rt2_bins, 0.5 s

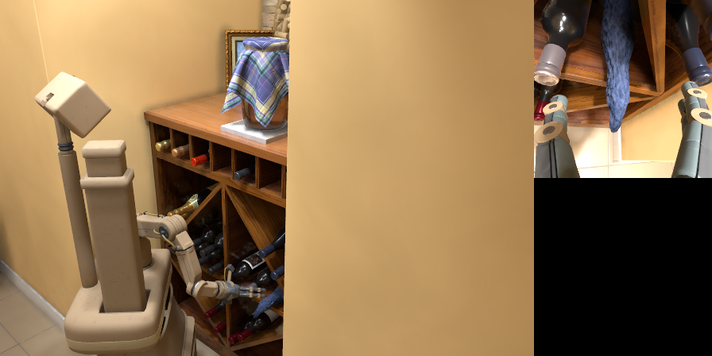R -57 -415 545, 43 -79 -44, -65 -61 45, 106, tips 0 -64 122, 10 63 123, -10 63 123. Camera -1456 -387 1603, 91 -5 -40, -6 -100 0

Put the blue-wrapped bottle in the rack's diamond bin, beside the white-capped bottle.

1 128 128 128 128 128 128 0 128 128 128 128 128 128 128 128 128
